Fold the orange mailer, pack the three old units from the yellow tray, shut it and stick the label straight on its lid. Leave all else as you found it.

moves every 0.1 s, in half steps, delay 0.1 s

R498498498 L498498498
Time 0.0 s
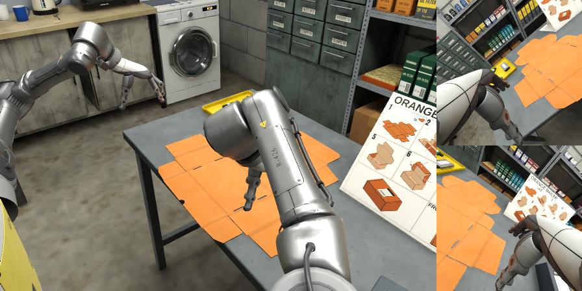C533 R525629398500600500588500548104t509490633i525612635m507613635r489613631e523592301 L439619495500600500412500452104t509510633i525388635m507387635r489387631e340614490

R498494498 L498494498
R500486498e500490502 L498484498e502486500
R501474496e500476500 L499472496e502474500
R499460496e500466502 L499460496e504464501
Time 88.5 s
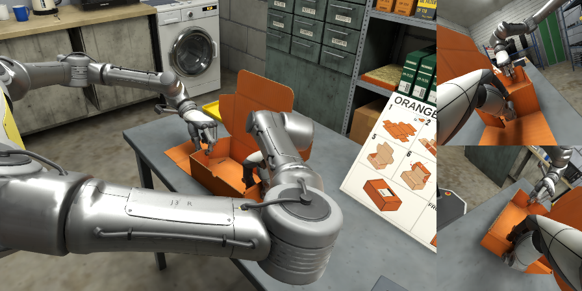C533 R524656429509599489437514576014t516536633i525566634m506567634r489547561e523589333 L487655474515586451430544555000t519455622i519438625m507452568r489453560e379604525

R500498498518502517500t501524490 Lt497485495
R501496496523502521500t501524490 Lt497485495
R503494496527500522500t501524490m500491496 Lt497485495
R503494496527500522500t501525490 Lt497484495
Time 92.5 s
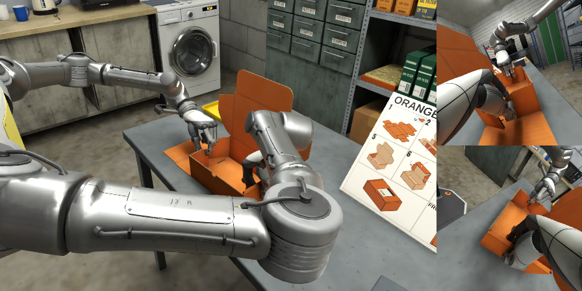C533 R524656429509599489437514576011t516537633i525564634m506564634r489546563e523588334 L487655474515586451429544555000t519455622i519438625m507452568r489453560e379604525

Rt502526489i498487495r500500498 Lt497484495
Rt502526489 Lt497484495
R498500502504500503500t502526489 Lt497484495
R498498502507500507500t502526489i498488495 Lt497484495
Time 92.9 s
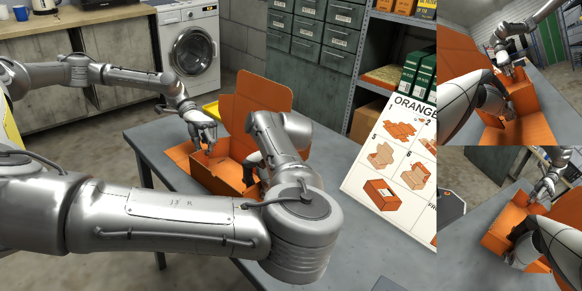C533 R523656429509599489437514577009t516537633i525563635m507563634r489547560e523588333 L487655474515586451430544556000t519455622i519438625m507452568r489453560e379604525

R498496500514500512500t502525489 Lt497484495
R500496498522500517500t502525490 Lt497484495
R503496496525500522500t502525489 Lt497484495
R503496494527500524500t502526489 Lt497484495
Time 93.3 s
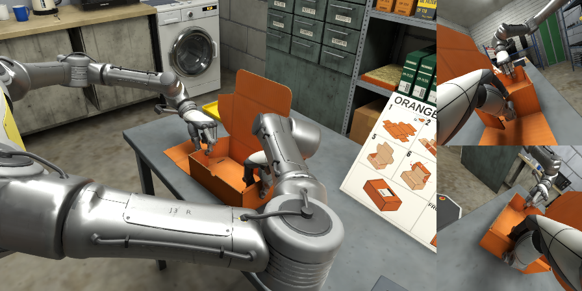C533 R523655429501600499437501577009t517538633i525563634m507563634r489547560e522591329 L487655474515586451430544555000t519455622i519438624m507452568r489453560e379604525

R503494496525500522500t502526489 Lt497484495
R503494496518502517500t502527489i498490496 Lt497484495
R502496498511502512500t502528488m499491495e495512489 Lt497484495
R500498500505502507500t502528488 Lt497484495
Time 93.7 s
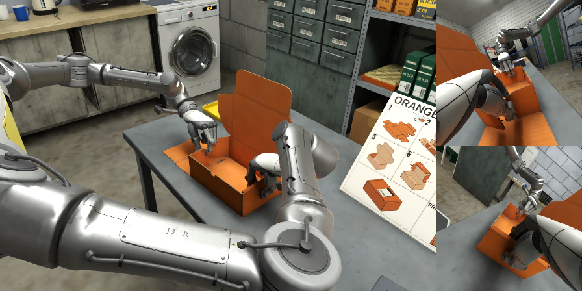C533 R523654429487598516437480575009t516536633i525561634m507561634r489548561e520598324 L487655474515586451429544555000t519455622i519438624m507452568r489453560e379604525

Rt502528488 Lt497484495
R498498500t502528488i499491496 Lt497484495
Rt502528488 Lt497484495
Rt502528488 Lt497484495
Rt502528488 Lt497484495
Rt502528488 Lt497484495
Rt502528488 Lt497484495
R498498500504502503500t502528488i498491497 Lt497484495
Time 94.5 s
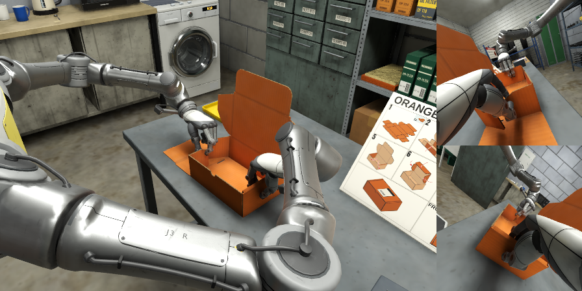C533 R524654429486597518438477575009t516536633i525561634m507561634r489548561e520598323 L487655474515586451429544555000t519455622i519438624m507452568r489453560e379604525

R498498498506502501500t502528488 Lt497484495
R496500497510502499500t502528488 Lt497484495
R496500497514502498500t502527488 Lt497484495
R496498497515502496500t502527488 Lt497484495
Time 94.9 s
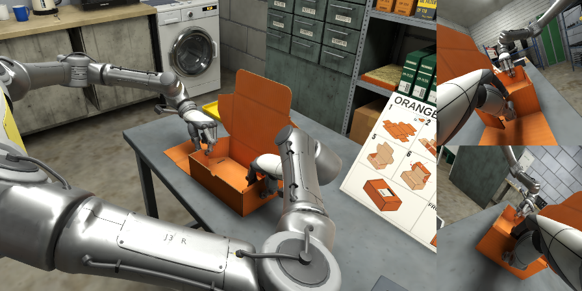C533 R524654429487596523438474574008t516537633i525562634m507562634r489547561e520599321 L487655474515586451430544555000t519455622i519438624m507452568r489453560e379604525

R496500497513500496500t502527489 Lt497484495
R498500500508500497500t501526489i498490496 Lt497484495
Rt501525490 Lt497484495
R496500501t501524490m499489494 Lt497484495
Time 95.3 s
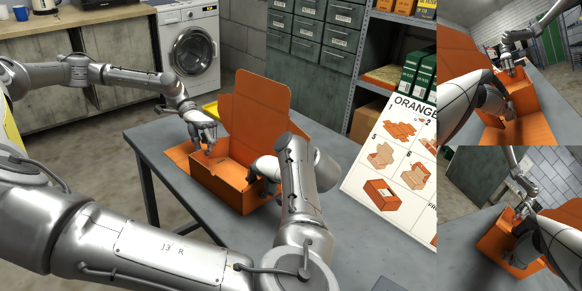C533 R524653429490595530437470572008t517539633i525562634m507562634r489547561e518601317 L487655474515586451430544555000t519455622i519438624m507452568r489453560e379604525

Rt501524490 Lt497484495
Rt501524490 Lt497484495
Rt501524490 Lt497484495
Rt501524490 Lt497484495
Rt501524490 Lt497484495
Rt500524490 Lt497484495
Rt500524490 Lt497484495
Rt500524490 Lt497484495
R497500504498500500500t500513496i499495498m500494497 Lt497484495
R495502503490502497500t500501500i500499500m500499500 Lt497484495
R495502505481502491500t500499500i500501500m500501500 Lt497484495
R495502507473500488500 Lt497484495
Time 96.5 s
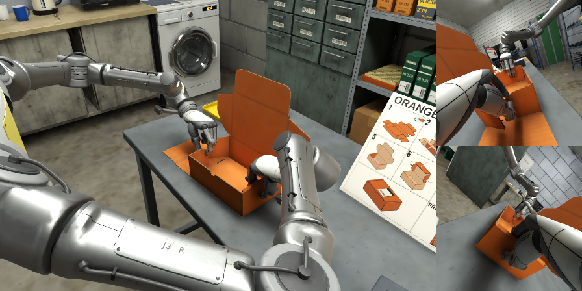C533 R523654429491596526437475574011t516536633i525563635m506563635r489547560e519598319 L487655474515586451430544556000t519455622i519438624m507452568r489453560e379604525

R495504507470500486500t500501499i500501499m500501499 Lt497484495
R495504507468502485500t500501499i500501500m500501500 Lt497484495
R493504507468502485500t500501499m500501500e510464542 Lt497484495
R493506507470502484500e510466548 Lt497484495
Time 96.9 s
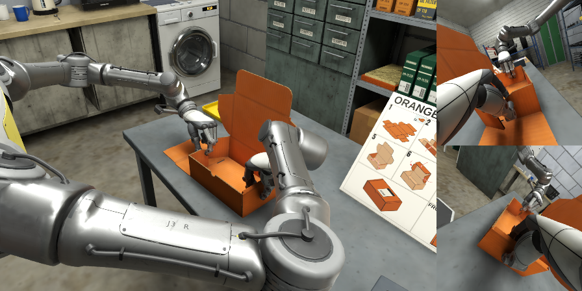C533 R523655429500600506436495577014t516535633i525565634m506565634r489547560e521593326 L487655474515586451430544556000t519455622i519438624m507452568r489453560e379604525

R495512505470502482500 Lt497484495
R495518505472500480500t500500501i501500500r501497511 Lt497484495
R495520503474500480500t500504500i500498500m500498500r501497509 Lt497484495
R496522501480500483500t500506499i500498499r500499504 Lt497484495
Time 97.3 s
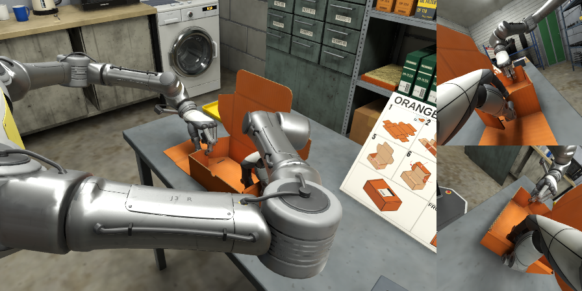C533 R523657430512598485438520576016t516534633i525566635m506566634r489546561e523587336 L487655474515586451429544556000t519455622i519438625m507452568r489453560e379604525

R498518502487500488500i500497499 Lt497484495
Rt500503500i500498500 Lt497484495
Rt500502500i500500501r500501498 Lt497484495
Rt500501500r500500499 Lt497484495
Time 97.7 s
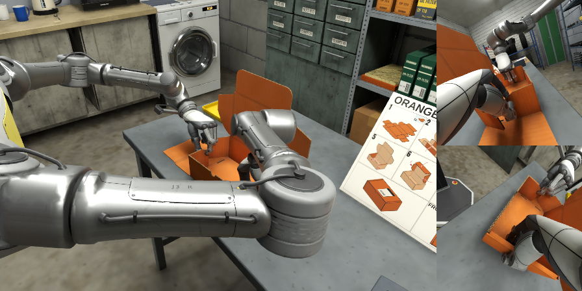C533 R523660430521594475440533573015t516534634i526566635m506565634r489545564e523586342 L487655474515586451429544555000t519455622i519438625m507452568r489453560e379604525

Rt500501500m500500501r500500501 Lt497484495
Rt501507498i499497499m500497500r500499502 Lt497484495
Rt502518494i499492497m500492497r500500501 Lt497484495
Rt503528489i498487495m499487494r500501498 Lt497484495
Rt503527489i498487495m499488494r500501497 Lt497484495
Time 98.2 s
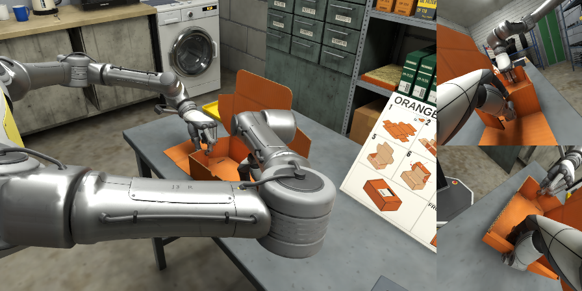C533 R523660429521594475440533573012t516536633i525564635m507564635r489544566e523586341 L487655474515586451429544555000t519455622i519438625m507452568r489453560e379604525

Rt503526489i498488496m499487494r500501497 Lt497484495
Rt503526489r500501497 Lt497484495
Rt502526489m500489495 Lt497484495
Rt502526489r500500498 Lt497484495
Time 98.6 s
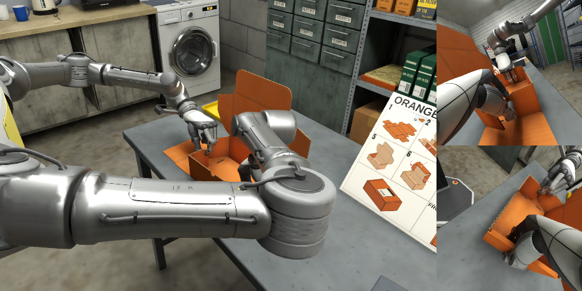C533 R523660429521594474440533573007t517539633i525561634m506561634r489546562e523586341 L487655474515586451430544556000t519455622i519438624m507452568r489453560e379604525

Rt502526489 Lt497484495
Rt501513495i499495498m500494497 Lt497484495
R496498501t500501500i500501500m499500500r500500501 Lt497484495
R498494502505500505500t500499500m500501500 Lt497484495
R498492500511500510500 Lt497484495
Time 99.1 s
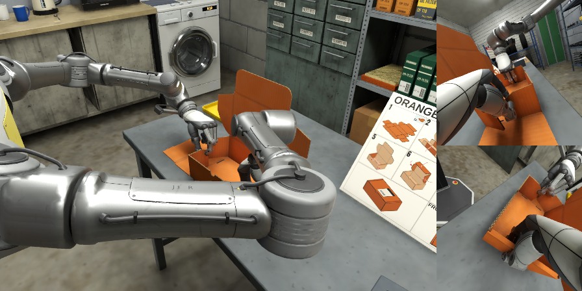C533 R523660429521595475440533573009t516537633i525562634m506562634r489547561e523586341 L487655474515586451429544556000t519455622i519438624m507452568r489453560e379604525

R500488498516500512500 Lt497484495
R503482496520502517500 Lt497484495
R505482495524502519500t501505499 Lt497484495
R505484495527500522500t502508498m499499500r500499499 Lt496484495
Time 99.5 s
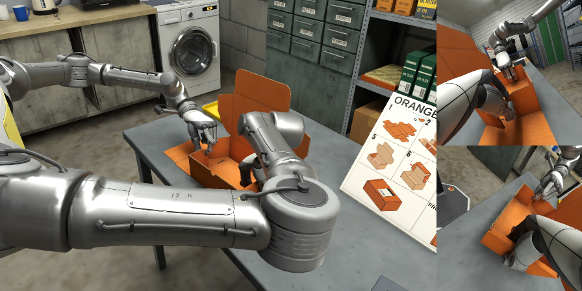C533 R523657430510599487437517576017t515530634i525563635m506563634r489548562e523588334 L487655474515586451429544555000t519455622i519438624m507452568r489453560e379604525

R505486495527500522500t502512497 Lt496484495
R505486495527502522500t502510499i500502501m501501501r501495508 Lt496484495
R505488497528502520500t502515498i500501501m501500500r501495507e493524465 Lt496484495
R503490496524502519500t503521496i500497499m501497499r500497502 Lt496484495
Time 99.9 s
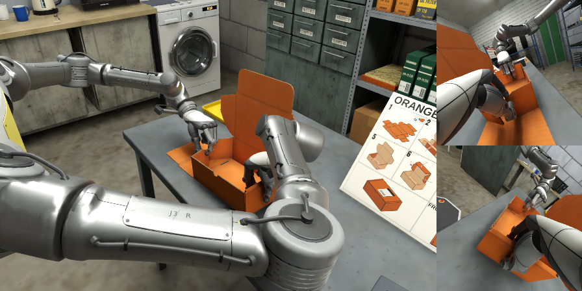C533 R523655429498600502436497577025t514522635i525564635m506563635r489547565e522592328 L487655474515586450429544555000t519455622i519438625m507452568r489453560e379604525

R502494498516502514500t503520496i500497499m500497499r500500497 Lt496484495
Rt503518497i500499500m500499500r500500497 Lt496485495
R500496502505504505500t503517497i500501500m500501500r500500497 Lt496485495
Lt496485495
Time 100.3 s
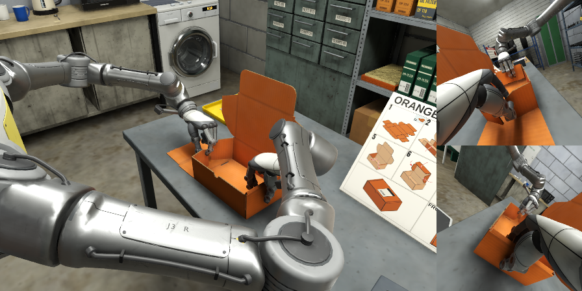C533 R523654429489599513437483576026t513521636i525563635m507563635r489547570e521595324 L487655474515586451429544555000t519454622i519438625m507452568r489453560e379604525

R500496502504502503500t504516498i500501500m500501500r500499498 Lt496485495
Rt504518497i500499500m500499500 Lt496485495
Rt504520496i500498499m500498499r500499498 Lt496485495
Rt505526495i499495499m500495498 Lt496485495
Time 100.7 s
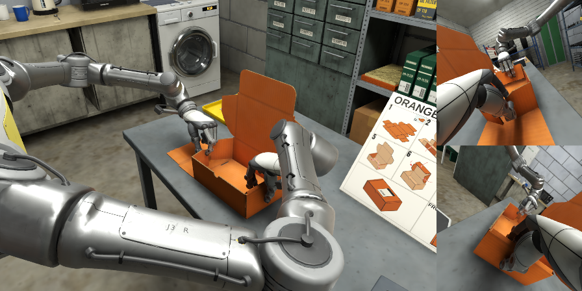C533 R523654429489598513437483576027t513521636i526564635m507564635r489548570e521595324 L487655474515586450429544555000t519454622i519438625m507452568r489453560e379604525

R498500500503502505500t506530493i499494498m499494497r500500497 Lt496485495
R498502500505502505500r500500497 Lt496485495i506527480
R498504502505502505500 Lt496485495
R498506502505502507500m500498500r500499496 Lt496485495
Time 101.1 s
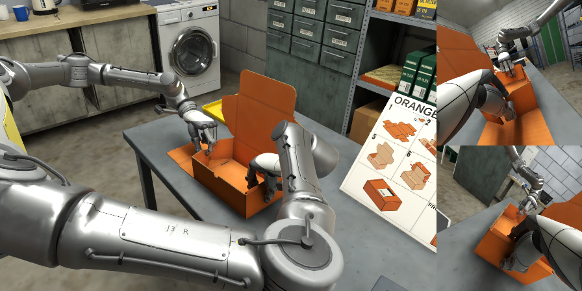C533 R523654429488598514437481576022t514522636i525561634m506560633r488550569e521596324 L487655474515586450429544555000t519454622i519438625m507452568r489453560e379604525

R498512502i499498500 Lt496485495
R498514502r500499497 Lt496485495
R498514502 Lt496485495
R498518502i500499499 Lt496485495
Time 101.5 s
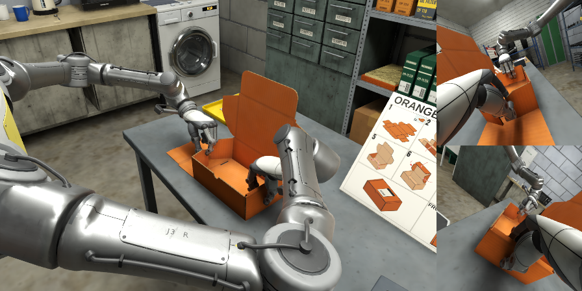C533 R523656429487598516437480575020t514523635i524560634m506559633r488551568e520597324 L487655474515586451429544555000t519454622i519438625m507452568r489453560e379604525

R498520502 Lt496485495
R498522502t503527494i500498499m500498499 Lt496485495
Rt503527493 Lt496485495
Rt503526493 Lt496485495
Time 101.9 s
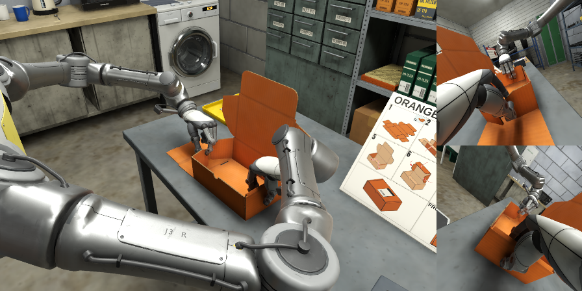C533 R524656429489598515437481575019t514524635i525559634m506559633r488552568e520598324 L486655474515586451429544555000t519454622i519438625m507452568r489453560e379604525

Rt503526493 Lt496485495
Rt503526494 Lt496485495
Rt503526494 Lt496485495
R496522501t503526494m500499499 Lt496485495
R496526501t503526494 Lt496485495
R498528502t503526494 Lt496485495
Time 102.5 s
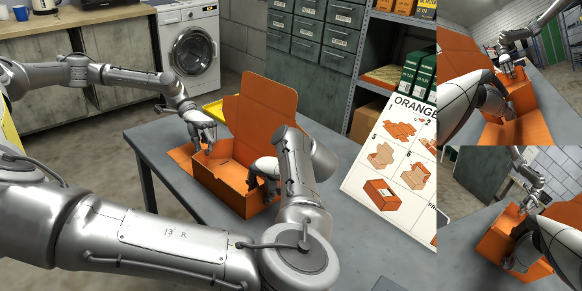C533 R524657429489598515437481575018t514524635i525559633m506558633r488552567e520598324 L487655474515586451429544555000t519454622i519438625m507452568r489453560e379605525

Rt503526493 Lt496485495
R498528502t503526494 Lt496485495
Rt503526494 Lt496485495
Rt503526494 Lt496485495
Rt503526494 Lt496485495
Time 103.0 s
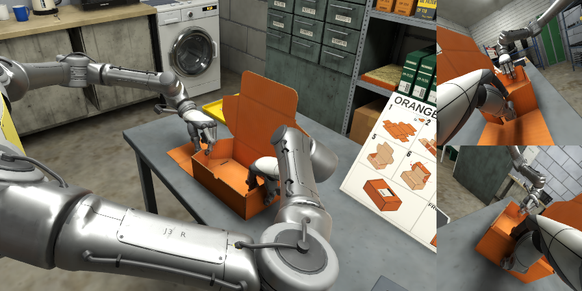C533 R524657429490598515437482575018t514524635i524558633m506558632r488552567e520598324 L486655474515586451429544555000t519455622i519438625m507452568r489453560e379605525

R496528501t503526494 Lt496485495
R496530501t503526494 Lt496485495
R496532499t503527494 Lt496485495
R496534499t503527494 Lt496485495
R496534499t503527494 Lt496485495
Rt503527494 Lt496485495
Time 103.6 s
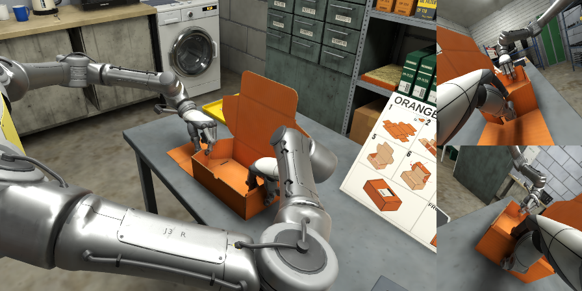C533 R524658429490598515437482575018t514523635i524558633m506558632r488553567e520598324 L486655474515586451429544555000t519455622i519438625m507452568r489453560e379605525

Rt503527494 Lt496485495
Rt503527494 Lt496485495
Rt503527494 Lt496485495
R496526497501504508500t503526494 Lt496485495
R496522497495504503500t502520496i500505501m500505501r501495500 Lt496485495
R497516495488506496500t501510499i501511502m501511503r501494504 Lt496485495
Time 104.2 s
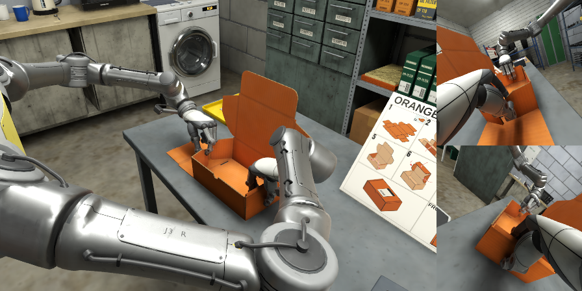C533 R524658429491599514437483576018t514524635i524558633m506558632r488553567e520598324 L486655474515586451429544555000t519454622i519438625m507452568r489453560e379605525

R497510495481506491500t501505499i501512502m501513503r501495502 Lt496485495
R495504495477504489500t501505499i501508501r500496503e507470519 Lt496485495
R497500495478504487500t501506499r500496500 Lt496485495
R496494497482502487500t501506499r500496501 Lt496485495
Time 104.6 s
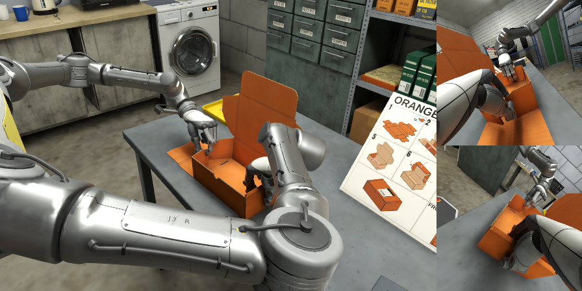C533 R524658428500600501437500578028t514526635i525570635m507571635r489548569e522592328 L487655474515586451429544555000t519454622i519438625m507452568r489453560e379604525

R496488499485502490500t501505499r501496501 Lt496485495
R498486502491502493500r501495501 Lt496485495
R500492500t501505499r501495501 Lt496485495
Rr501496501 Lt496485495
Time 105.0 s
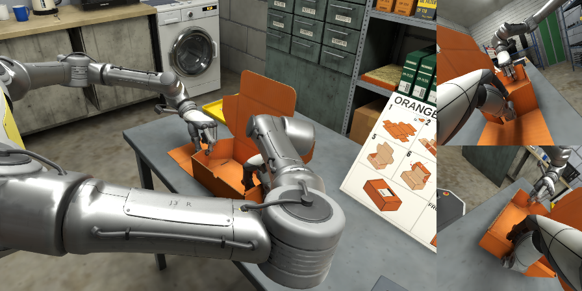C533 R524656428509599489439514578027t515528634i526572635m507572635r489543572e523587332 L487655474515586451429544555000t519455622i519438625m507452568r489453560e379604525

Lt496485495
Rt501506499r500498500 Lt496485495
Rt500503500i500498500m500497500r500501498 Lt496485495
Rt500502500i500495500m500495500r499502498 Lt496485495
